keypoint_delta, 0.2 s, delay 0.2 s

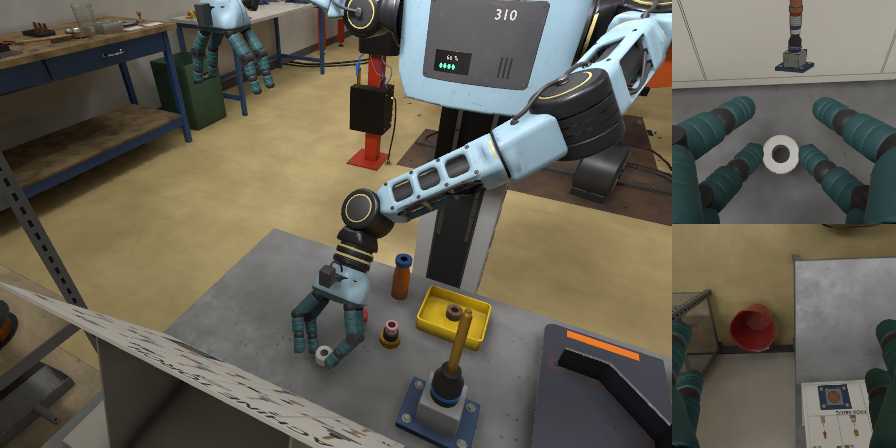R -185 207 724, 0 100 0, 88 0 -48, 112, tips 19 -66 131, 19 66 131, -19 66 131, -19 -66 131. L -26 509 369, -34 71 -62, -88 0 48, 35, tips 18 26 131, 19 -26 131, -19 -21 133, -19 17 132. Base. Camera 554, 0 59 81, 100 0 0

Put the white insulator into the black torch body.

R500500500500500500500500500t500500500i500500500m500500500r500500500 L515403491497501502505501498t500500500i500500500m500507498r500492497 B500500500
